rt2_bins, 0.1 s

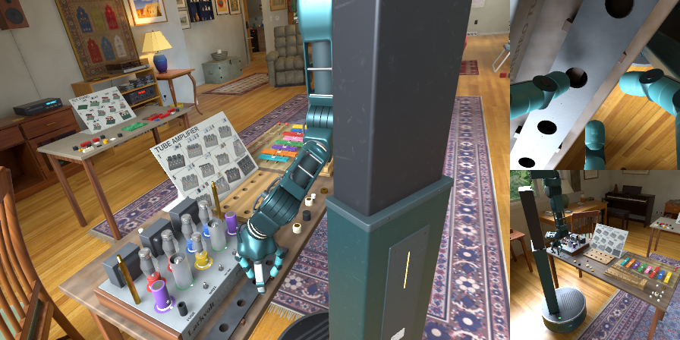R 57 218 41, 0 0 -100, -87 -50 0, 49, tips 0 -33 152, 28 16 153, -28 16 152. Base. Camera -458 447 627, 80 -39 -45, -49 -86 -12

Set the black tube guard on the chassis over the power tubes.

0 128 128 128 128 128 128 173 128 130 128 126 127 128 130 127 128 128 128 128
